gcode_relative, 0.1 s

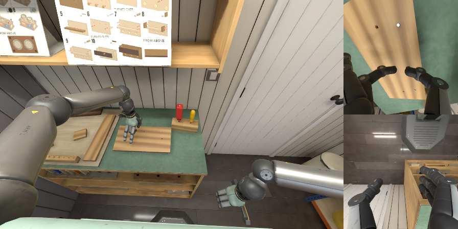R 257 -278 902, -1 0 -100, -9 100 1, 83, tips 0 -51 146, 23 50 147, 0 50 147, -23 50 147. L 627 256 952, 1 -5 -100, 94 -34 3, 15, tips 0 17 129, 23 -102 129, 0 -16 131, -23 -102 129. Base. Head 2 47. Camera 135 2 1641, 68 3 -73, 4 -100 0

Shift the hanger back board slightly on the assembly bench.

T1 G91 G1 X0.0 Y0.0 Z0.0 A0.0 B0.0 C0.0 S82.9
T2 G91 G1 X-2.4 Y6.7 Z0.5 A-0.6 B-1.2 C-3.9 S15.8
